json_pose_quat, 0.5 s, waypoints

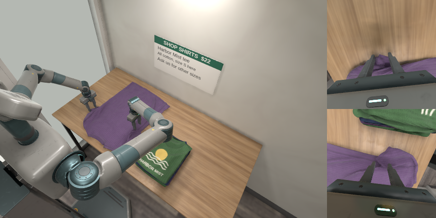R 601 -1 122, 0 1 -100, -100 0 0, 46. L 563 473 15, 0 0 -100, 100 -1 0, 50. Base. Camera 31 -583 1319, 53 33 -78, 57 -82 4
{"right": {"position": [0.601, -0.001, 0.122], "rotation": [0.002, -0.709, 0.706, 0.003], "gripper": 0.046}, "left": {"position": [0.563, 0.473, 0.015], "rotation": [0.003, -0.711, -0.703, 0.000], "gripper": 0.050}, "base": [0.000, 0.000, 0.000]}

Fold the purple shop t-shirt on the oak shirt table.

{"left": {"position": [0.562, 0.473, 0.012], "rotation": [0.003, -0.711, -0.703, 0.001], "gripper": 0.042}}
